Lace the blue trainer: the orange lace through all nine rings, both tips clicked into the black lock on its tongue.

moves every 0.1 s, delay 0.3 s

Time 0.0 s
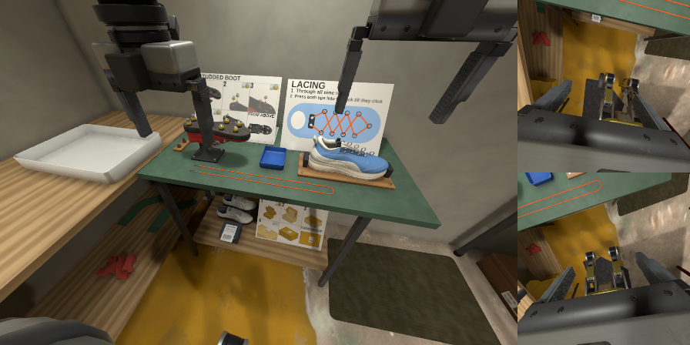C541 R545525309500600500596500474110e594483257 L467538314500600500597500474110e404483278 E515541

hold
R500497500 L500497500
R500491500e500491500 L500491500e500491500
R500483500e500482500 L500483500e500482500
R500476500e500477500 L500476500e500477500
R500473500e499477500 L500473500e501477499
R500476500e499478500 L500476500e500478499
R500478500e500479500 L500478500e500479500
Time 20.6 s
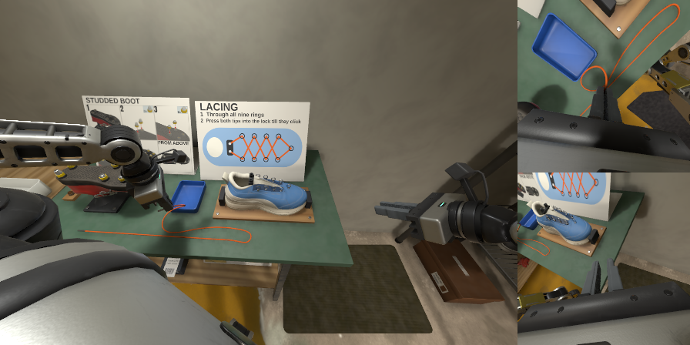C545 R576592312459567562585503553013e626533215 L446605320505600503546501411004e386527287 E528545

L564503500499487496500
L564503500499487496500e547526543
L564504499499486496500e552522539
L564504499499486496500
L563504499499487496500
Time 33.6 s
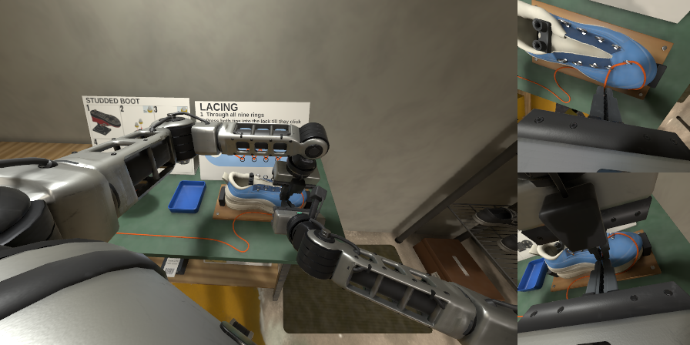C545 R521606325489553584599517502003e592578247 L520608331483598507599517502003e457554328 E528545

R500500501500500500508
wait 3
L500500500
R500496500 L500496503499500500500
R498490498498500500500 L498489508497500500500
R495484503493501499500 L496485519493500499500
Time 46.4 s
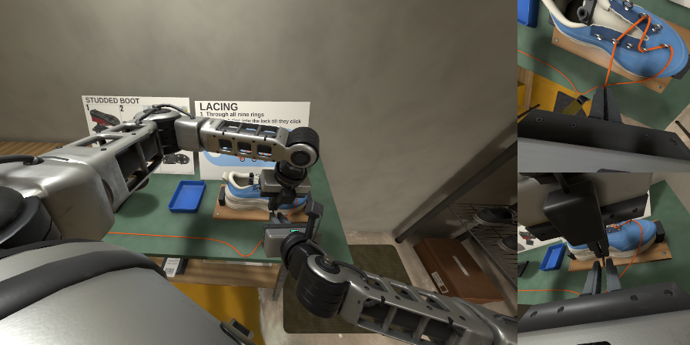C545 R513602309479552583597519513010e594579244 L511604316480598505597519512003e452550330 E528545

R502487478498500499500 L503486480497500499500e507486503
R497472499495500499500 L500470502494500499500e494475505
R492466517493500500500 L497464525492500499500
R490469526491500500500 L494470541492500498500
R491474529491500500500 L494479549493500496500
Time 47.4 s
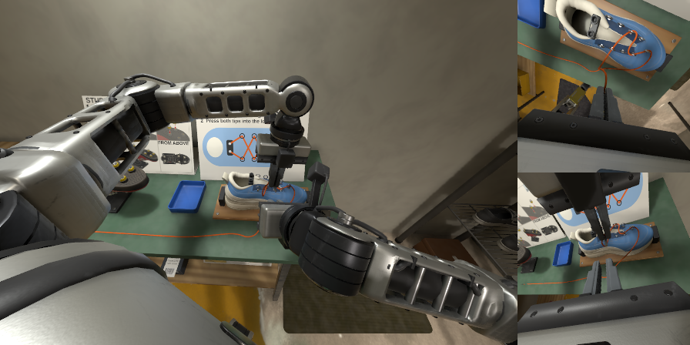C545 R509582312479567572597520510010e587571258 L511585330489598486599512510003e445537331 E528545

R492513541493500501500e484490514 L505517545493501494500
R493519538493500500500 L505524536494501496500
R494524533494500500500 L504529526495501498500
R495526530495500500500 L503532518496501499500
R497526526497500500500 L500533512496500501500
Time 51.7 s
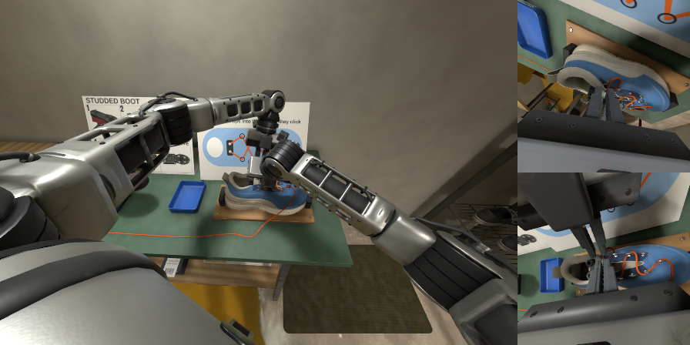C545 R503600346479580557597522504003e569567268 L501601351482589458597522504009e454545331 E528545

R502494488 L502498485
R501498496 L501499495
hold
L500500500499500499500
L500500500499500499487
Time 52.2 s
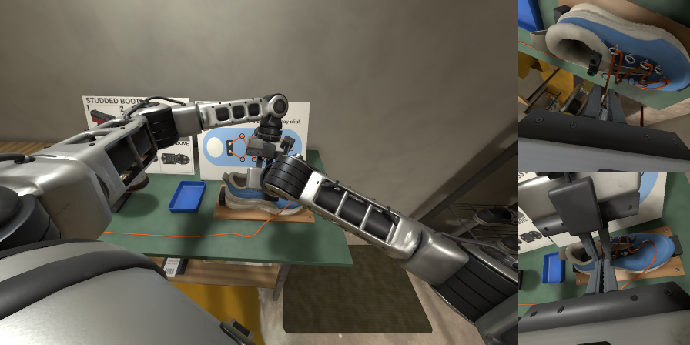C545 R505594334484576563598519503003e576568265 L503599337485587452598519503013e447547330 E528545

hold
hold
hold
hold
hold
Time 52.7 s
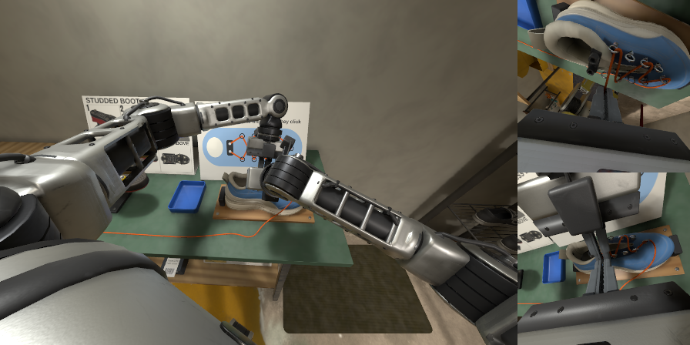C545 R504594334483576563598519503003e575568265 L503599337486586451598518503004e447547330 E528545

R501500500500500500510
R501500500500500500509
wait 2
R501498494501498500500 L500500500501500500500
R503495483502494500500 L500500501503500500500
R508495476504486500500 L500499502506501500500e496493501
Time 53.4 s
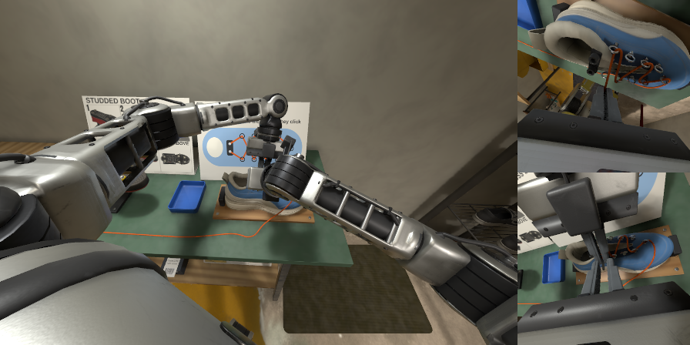C545 R505594334483576563598519503013e576568265 L503599337486586452598518503003e447547330 E528545

R512500476507477501500 L499497502510503500500
R514504477509471502500 L498496502514504500500
R514505478510470502500 L498496503517505500500
R513503483510473503500 L497496505521505499500
R512500492509479504500 L496497506526506498500
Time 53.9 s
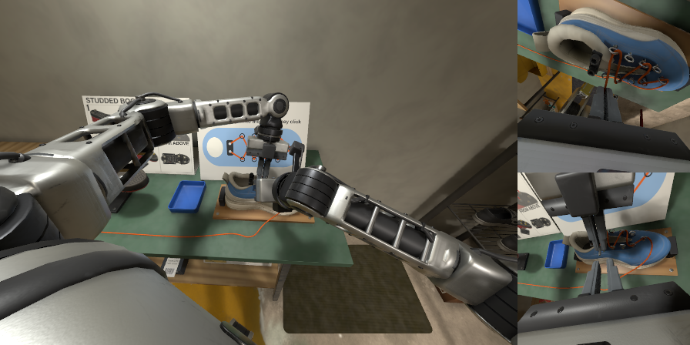C545 R508593324467570563594518529012e592569255 L503598337484591462598518502003e444544330 E528545

R512499499509484504500 L495497507530507497500
R511498502509487504500e518484490 L496496508531507496500
R510498503508488505500 L496496509531507496500
R509498504507488505500 L496495509531507495500
R507499505507490504500 L497495509530507494500
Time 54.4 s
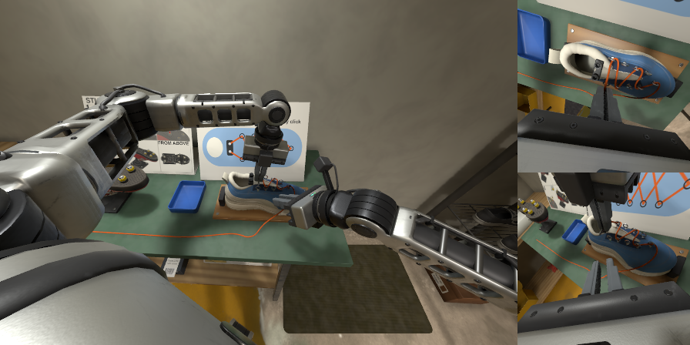C545 R515594319439557555573514567012e607563244 L501597341486599509599515499003e436541329 E528545

R505499507506492504500 L497497509530508493500e486502495
R502499509505493505500 L497497509530508493500
R501499509505493505500 L497495509530509492500
R501500509506493504500 L497495508530509492500
R501500509506493504500 L497494507531509492500
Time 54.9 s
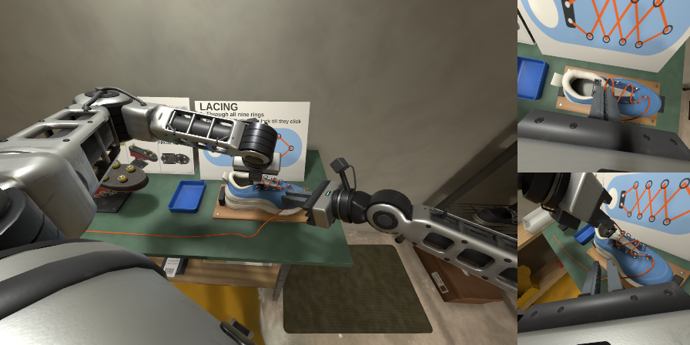C545 R519593322425545549559511580012e610559243 L499595345500579561599507491003e428542327 E528545

R501500508505493504500 L497493506531508492500e491514493
R501500506504494504500 L497494506531508491500e494513494
R501499504503496503500 L497497506529507491500e497514495
L497500505526506492500e501515496
L498501503519505495500
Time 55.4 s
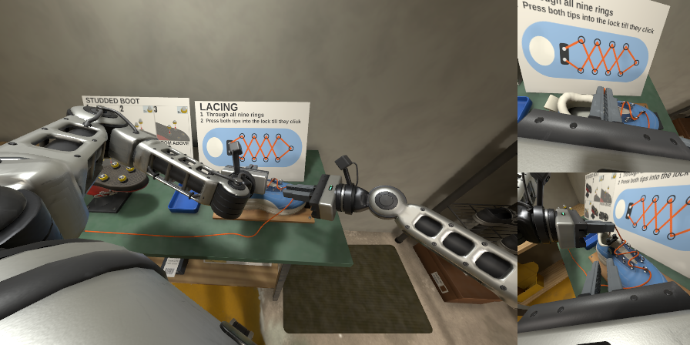C545 R520593326416534542547507588012e604570242 L497592349521535592598501478003e423549323 E528545

L500500501510503498500
L500499500503500499500
hold
hold
L500502500
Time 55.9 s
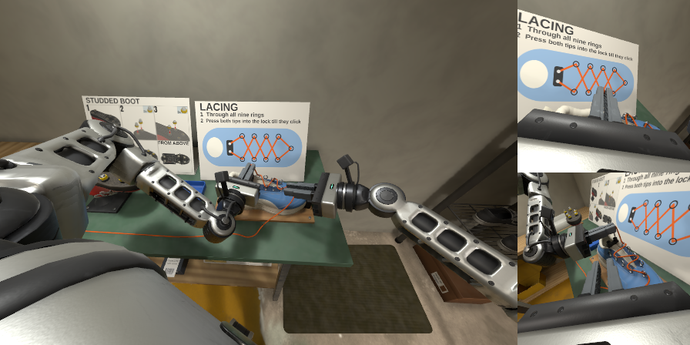C545 R520593327414532541545507589012e603571242 L496593351530501595595500470003e423554321 E528545

L500504499e498506497
L500506499e497507496
L500506500e497507496
L501506500e499505498
L500507500e501504499
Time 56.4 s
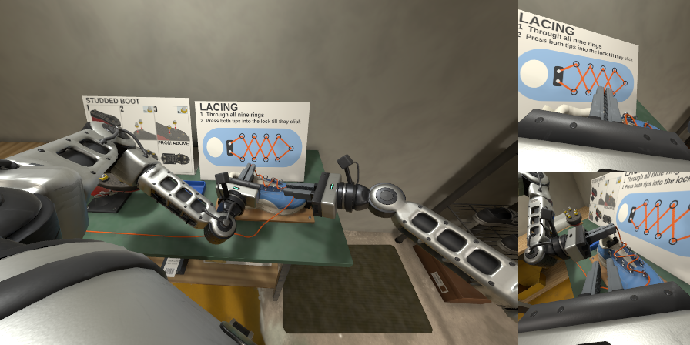C545 R520593327414532541545507589012e603571242 L496594350530500596596500470003e423556320 E528545

L500508500
L500510500
hold
hold
hold
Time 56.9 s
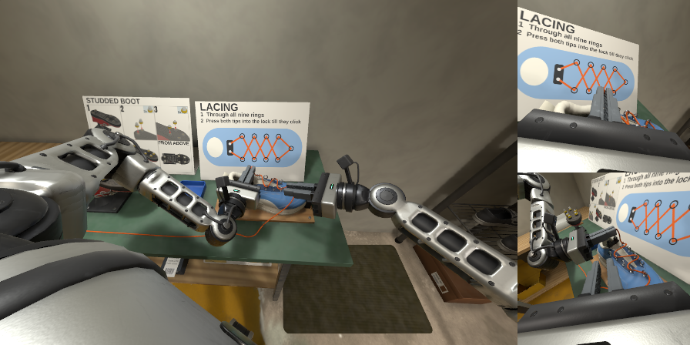C545 R520593327415532541545507589012e603571242 L496595351529499596596500471003e423558320 E528545

L501502500
L501500500
L500499500
hold
hold
hold
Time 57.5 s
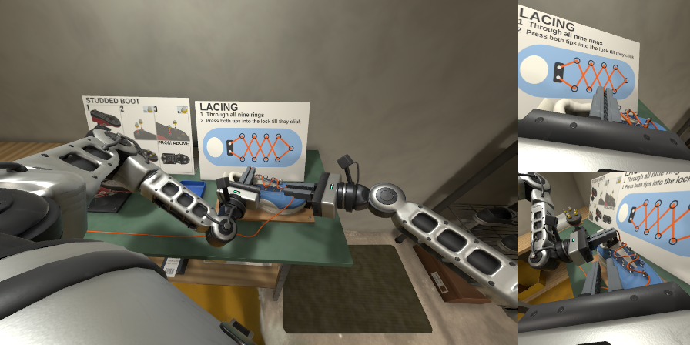C545 R520593327414532541545507589012e603571242 L496596350529500596596500471003e423558320 E528545

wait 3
R502500499500501500500 L500500500
R505500498499502499500 L500501500500500500510
R509500497498503498500 L500502500500500500509
R514500496498504498500 L500501497
R520500494498505497500 L497498487498499500500
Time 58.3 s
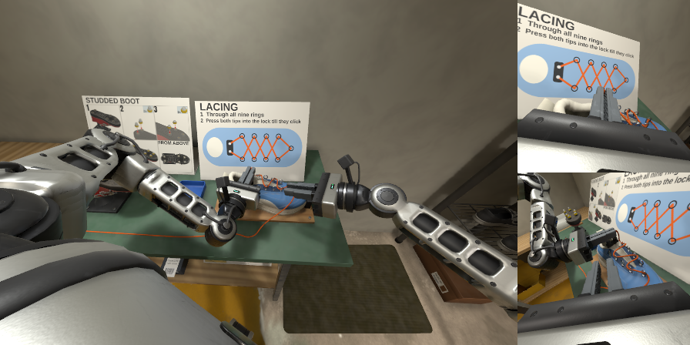C545 R521593327415533542546507588012e604570241 L496596351530501596596500470014e423557320 E528545

R524499493497506496500e518483488 L494496478494497501500
R523499494497506496500 L496498479484492503500
R520500495497505496500 L501501484475488505500e511499506
R518500495498504497500 L504504486470487505500e516497509
R517499495498504497500 L503505486468488505500e516495508
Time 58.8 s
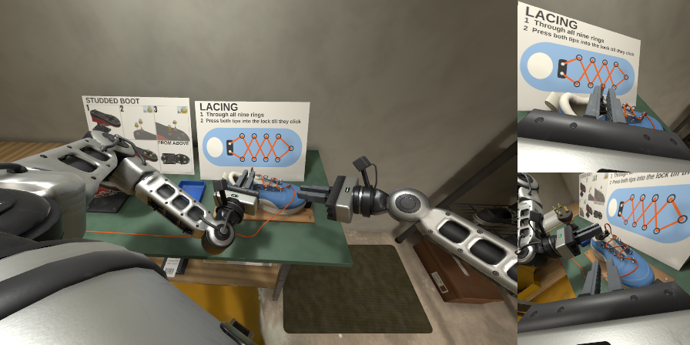C545 R531592324422539548555508583012e612564236 L494595344524512596597499476012e422558319 E528545

R517500495498505497500 L501506483467491505500
R518500495498505497500 L500508479466494505500
R521500494497505496500 L497510476465497504500
R524499493497506496500 L493511474464500503503
R528499491496507495500 L480511474466505504500
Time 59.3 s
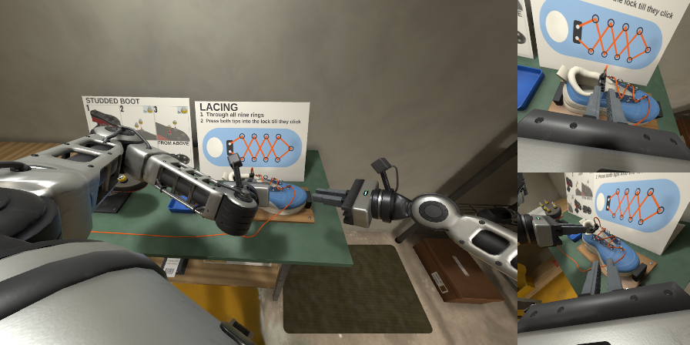C545 R541592321429546553563508578012e617558230 L496598335504565576600500495012e428556323 E528545

R534499490495509494500e512480481 L467510476469511505500
R538499489495510493500e512477479 L456509480474516504500
R540499488495511493500 L450507484480519501500
R541499487495511493500 L447507487485521498500
R540499487495510493500 L447506490490522495503
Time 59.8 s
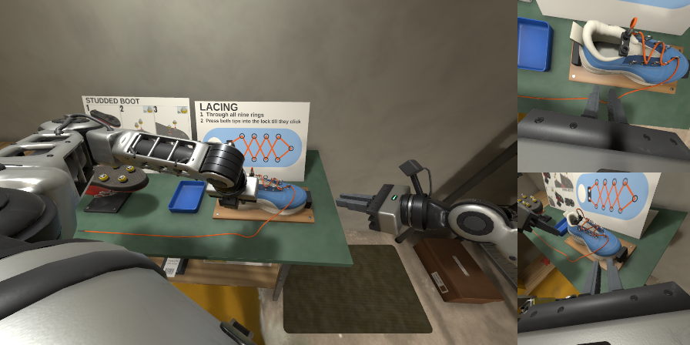C545 R557592316442556559574506567012e623549221 L483603322504596528598502481015e409546315 E528545

R532500490496508495500 L447506494496521495500
R521500494497505497500 L446506497502520497500e472462441
R510500497498502498500 L446506497506519500500
L446505495507519502500
R500500500 L445505489504519503500
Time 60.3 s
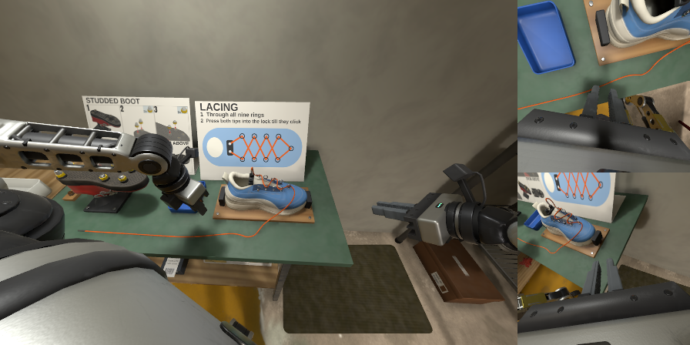C545 R575591311458566562584503554012e626543211 L455607318516598510584492446018e385525285 E528545

L446506486501519504500
L446506488499519505500
L446506492498520505500e503484481
L445506496498521505500e502492486
L444506500498521505500e500498491
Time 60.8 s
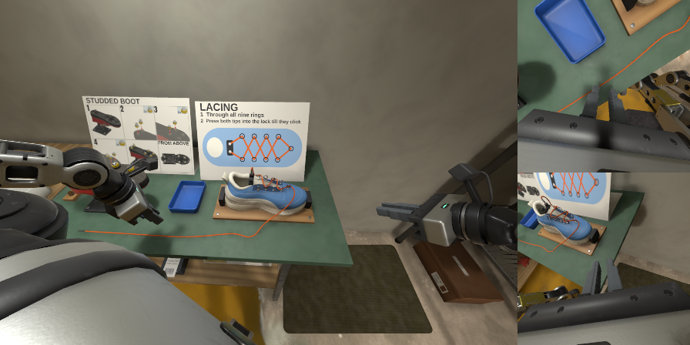C545 R576591311459567562584503553012e626543211 L426610313515598511561499421018e383509264 E528545

L444506501498521505500
L444506501498521505500
L444506502499521506500
L445507503499520506500
L446511504499518505500
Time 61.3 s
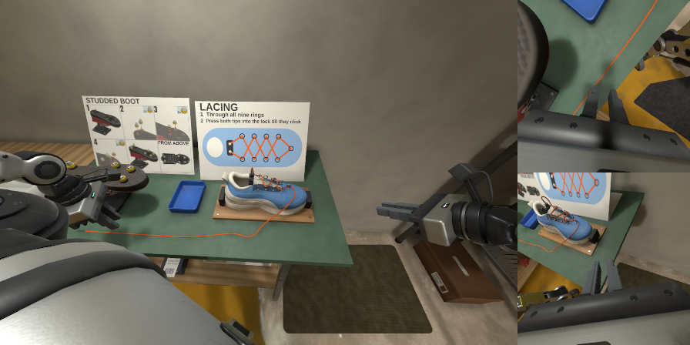C545 R576591311459567562584502553012e626543211 L396613312509600503528500404018e384508259 E528545

L448515505500516505500
L458520507500511504500
L469521507500506502500
L483513505500503501500
L494504502
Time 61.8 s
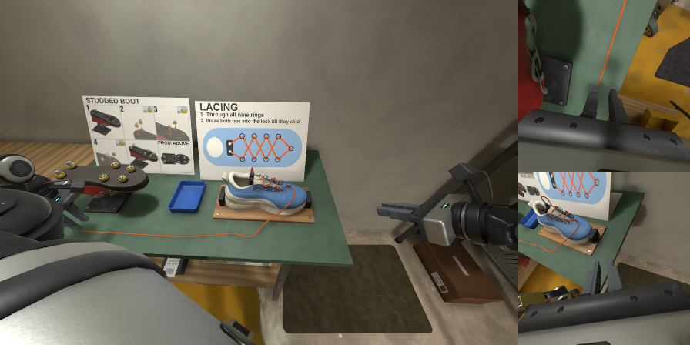C545 R576591311459567562584502554012e626543211 L369620314501600500498500400018e382515263 E528545

hold
hold
hold
hold
L500501500
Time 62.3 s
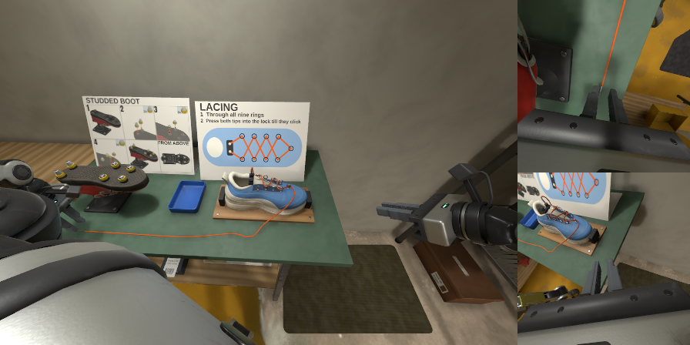C545 R576591311459567562584503553012e626543211 L365623315500600500496500400018e381518266 E528545

hold
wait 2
L500511501500500500496
L499520502
L498521502
L498516501
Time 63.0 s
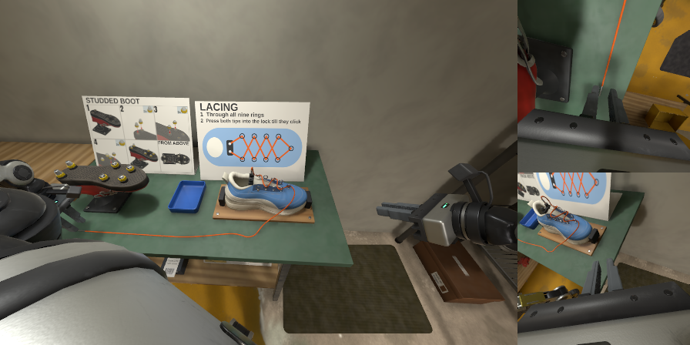C545 R576591311459567562584502553012e626543211 L365624315500600500496500400018e381519267 E528545

L500512500
L500509500
hold
L500501500
hold
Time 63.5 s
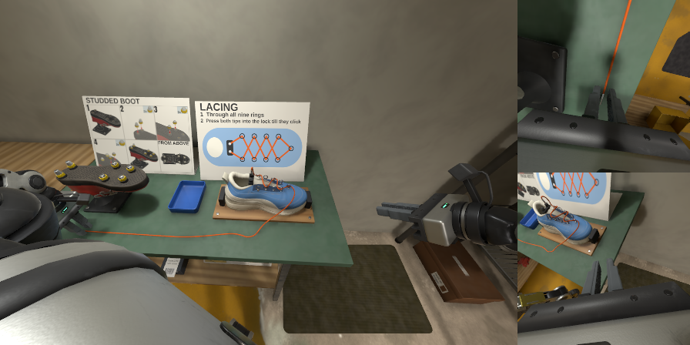C545 R576591311459567562584503553012e626543211 L364633316500600500496500400014e381524272 E528545

L500501499500500500486
hold
hold
hold
hold
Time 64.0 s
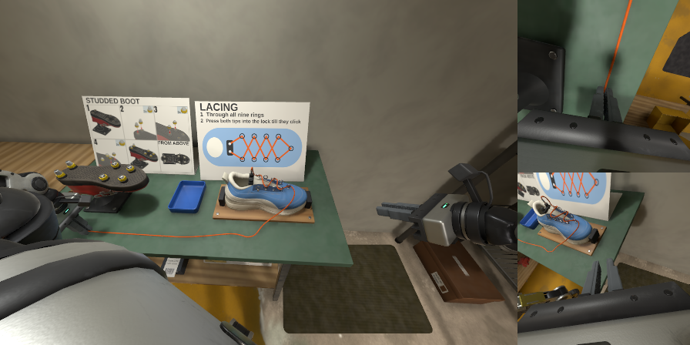C545 R576591311459567562584503553012e626543211 L364633316500600500496500400004e381524272 E528545

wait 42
L503487500
L507473499
L518463498500498500500
L530460497500497499500
L541460497499495499500e504475478
L548463496498494499500
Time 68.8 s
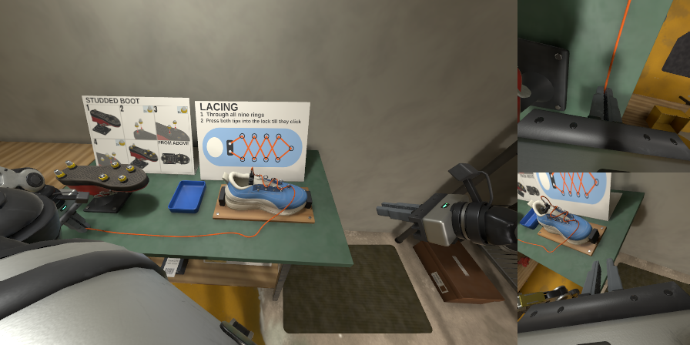C545 R576591311459567562584502553012e626543211 L366626315500600500496500400004e381518266 E528545

L555470497498492499500
L560479498499490498500
L563489500499488497500
L564495501498487497500
L565499502498487497500e498510522
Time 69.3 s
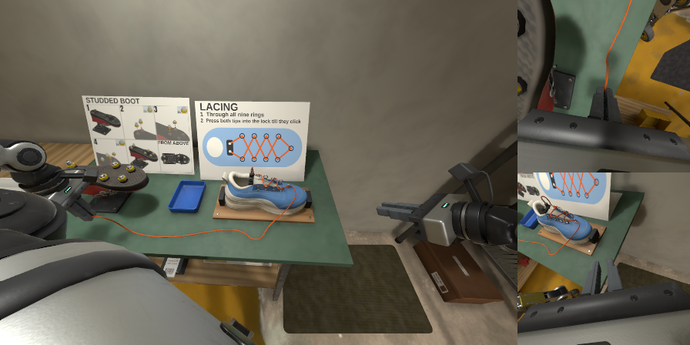C545 R576591311459567562584502553012e626542211 L391607314501600499508499400004e384506259 E528545

L564500502498487498500e497517526
L564499502498486498500
L564499502498486497500
L564500502499487497500
L564500502499487497500
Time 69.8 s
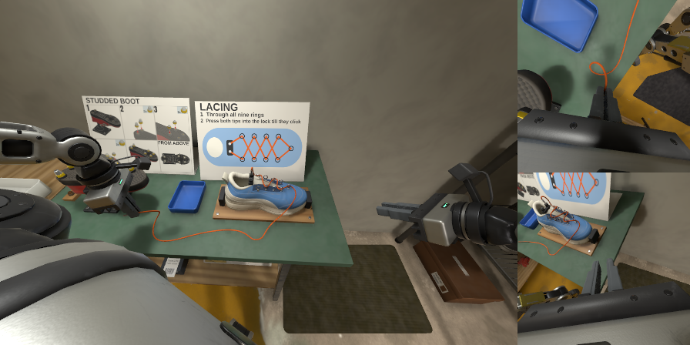C545 R576591311459567562584502553012e626543211 L425605315505600496530495405004e384512272 E528545

L564501502499486498500
L564501501499486498500
L565502500499486497500
L564504500500486497500
L564505500500486497500e545540542
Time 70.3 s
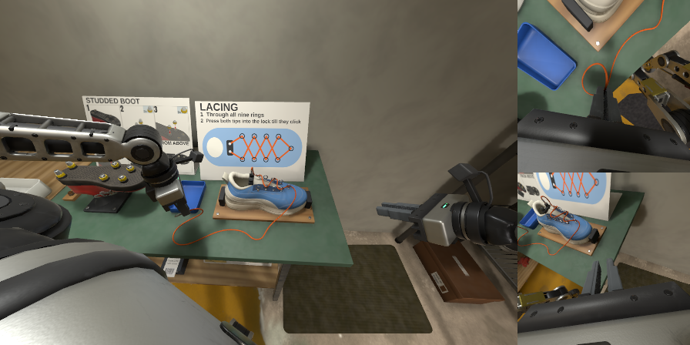C545 R576591311459567562584502553012e626543211 L459605316510599496552491415004e390532296 E528545

L565504499500486497500e551536538
L565503499500486497500
L564504499500486497500
L564504499500486496500
L564504499500486496500
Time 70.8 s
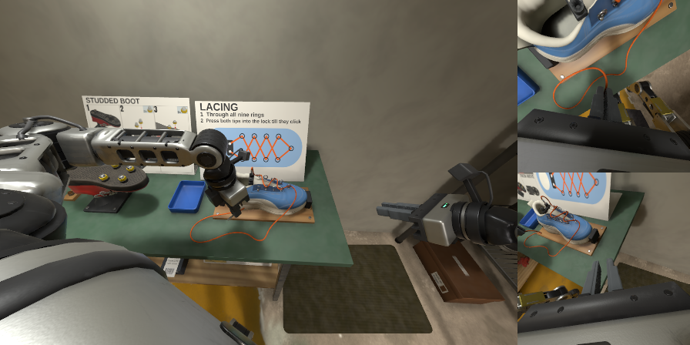C545 R576591311459567562584502553012e626542211 L493607316516599499571488431004e416553317 E528545

R500500498 L562504502500485496500
R500500496 L561504507500483496500
R500500492 L556502516501480496500
R499501489500501500500 L551501525502478495500e544502499
R498502485500502501500 L543501535502478495500e535498499
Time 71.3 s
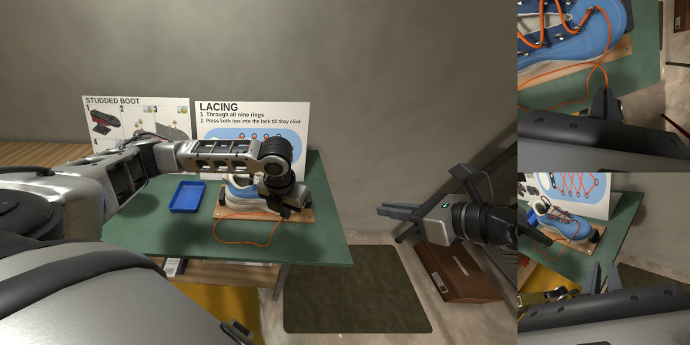C545 R576591310459567562584502553012e626542210 L527609317521598503586483453004e447565324 E528545

R498504483500503501500 L534502543502480495500
R497509484499507502500 L522503550501486496500
R495513486498510503500 L511504554501492498500
R491514490498512504500 L501505555500496500500
R486513497498512504500 L494504551499498502500
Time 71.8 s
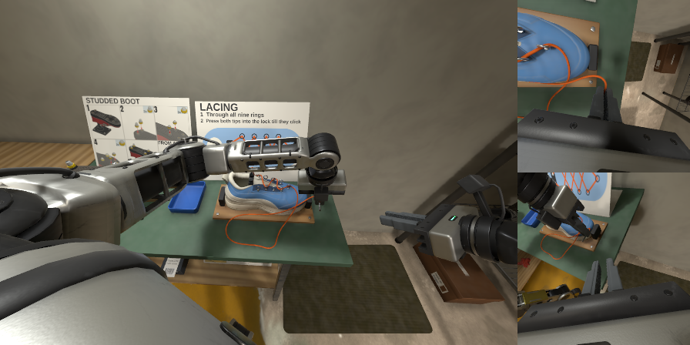C545 R575592303461566564587503550012e626542203 L550610333524596514597477487004e466565323 E528545

R476508510498511504500 L487502537498500504500
R469502522499509503500 L481499522496500506500
R465499527499508502500e491523544 L478499512495499507500
R465498528499507502500e487520547 L479498509495499508500
R465498528499507502500 L479498508495500508500
